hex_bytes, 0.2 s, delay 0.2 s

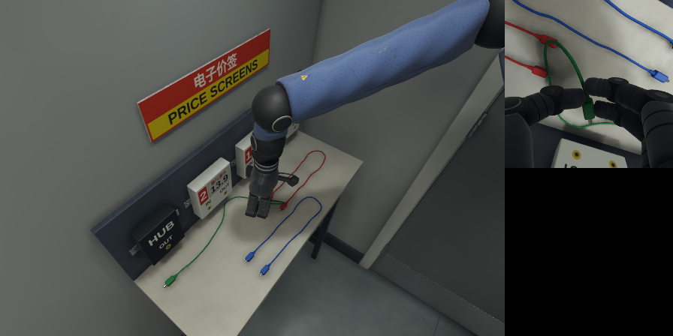R 27 696 475, -3 100 1, -32 0 -95, 3, tips 0 -16 158, 15 4 159, -15 16 161. Camera 1597, 0 75 67, 100 0 0

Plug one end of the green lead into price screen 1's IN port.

77564A83D80D7F9993FFF800800800800800800800800800
